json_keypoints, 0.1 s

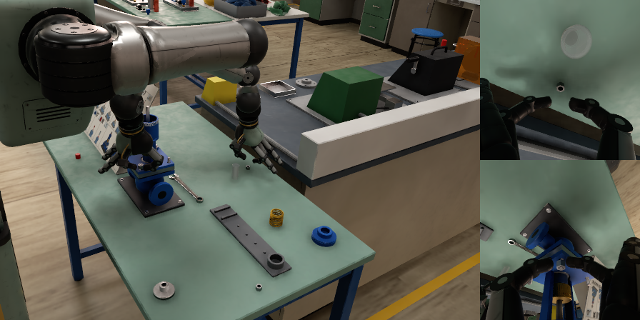R 292 82 125, 20 23 -95, -78 62 -2, 17, tips 0 -19 129, 23 99 132, 0 16 131, -23 102 130. L 686 114 29, 17 7 -98, -46 89 -2, 24, tips 0 22 129, 23 -103 129, 0 -20 130, -23 -102 129. Base. Camera -104 -906 778, 51 70 -50, 83 -56 7
{"right": {"points": [267.7, 54.7, 239.1, 306.4, 70.3, 125.1, 277.3, 93.4, 124.4], "thumb": [0.0, -18.7, 128.9], "index": [23.0, 99.0, 132.4], "middle": [0.0, 16.1, 130.9], "ring": [-23.0, 101.8, 129.6]}, "left": {"points": [666.2, 106.1, 146.6, 676.1, 134.1, 28.3, 696.5, 94.9, 29.0], "thumb": [0.0, 22.2, 128.7], "index": [23.0, -102.8, 128.9], "middle": [0.0, -19.7, 130.5], "ring": [-23.0, -102.5, 129.2]}, "base": [0.0, 0.0, 0.000]}

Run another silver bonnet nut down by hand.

{"right": {"points": [272.4, 42.3, 239.0, 313.2, 62.3, 126.4, 284.2, 85.2, 126.0], "thumb": [0.0, -18.6, 128.9], "index": [23.0, 101.3, 130.1], "middle": [0.0, 16.2, 130.8], "ring": [-23.0, 102.0, 129.8]}, "left": {"points": [666.1, 104.4, 146.8, 676.1, 132.4, 28.5, 696.4, 93.2, 29.1], "thumb": [0.0, 22.2, 128.6], "index": [23.0, -102.7, 129.0], "middle": [0.0, -20.4, 130.5], "ring": [-23.0, -102.4, 129.3]}}
